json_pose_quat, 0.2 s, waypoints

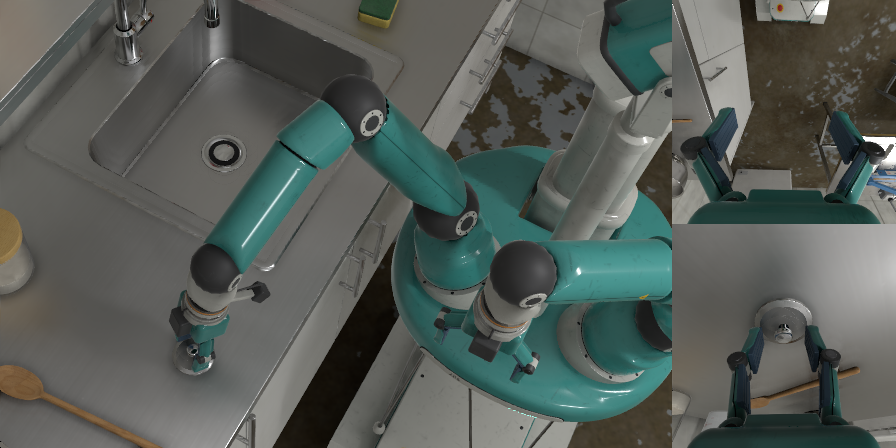R 454 -442 941, 18 -11 -98, 53 85 0, 46. L 368 -47 1208, 0 0 -100, 0 100 0, 96. Camera 928 -65 2367, -48 -17 -86, -47 88 8
{"right": {"position": [0.454, -0.442, 0.941], "rotation": [0.102, 0.276, 0.955, -0.027], "gripper": 0.046}, "left": {"position": [0.368, -0.047, 1.208], "rotation": [0.000, -0.001, 1.000, -0.001], "gripper": 0.096}}

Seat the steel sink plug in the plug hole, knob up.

{"right": {"position": [0.455, -0.442, 0.941], "gripper": 0.006}}
